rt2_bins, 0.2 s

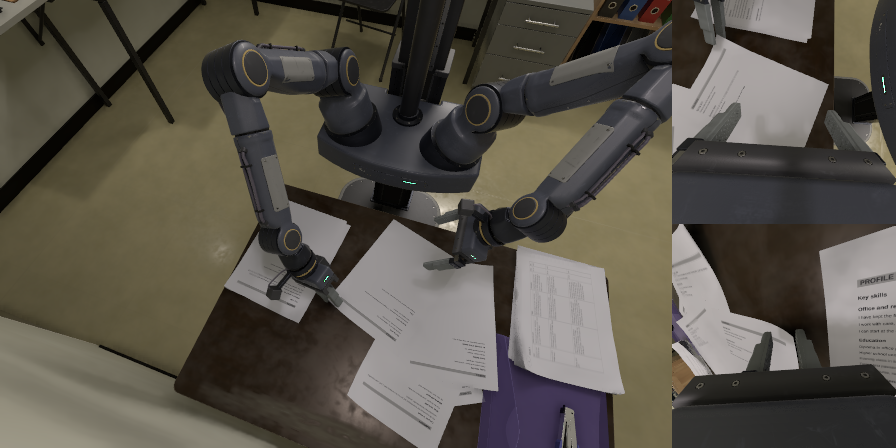R 551 -40 26, 15 52 -84, -22 -81 -55, 30. L 387 152 140, -1 -59 -81, -100 1 0, 110. Base. Camera 778 60 834, -46 -17 -87, -32 95 -1

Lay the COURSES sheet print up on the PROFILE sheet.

0 129 132 129 147 123 128 186 128 128 128 128 128 128 0 128 128 128
